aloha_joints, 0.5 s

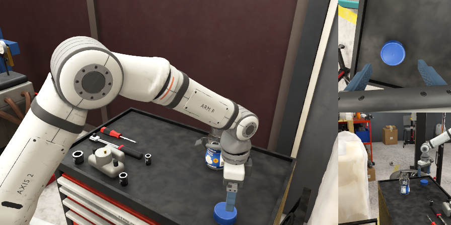R joints -48 32 93 0 55 -143, 442 425 1074, 0 1 -100, -19 98 0, 90. Torso joints 583. Camera 493 -155 1621, -32 82 -47, 93 37 0
[-0.839, 0.551, 1.616, 0.001, 0.968, -2.496, 0.82, 0.583]

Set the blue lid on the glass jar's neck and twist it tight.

[-0.832, 0.578, 1.642, 0.004, 0.916, -2.556, 0.82, 0.583]
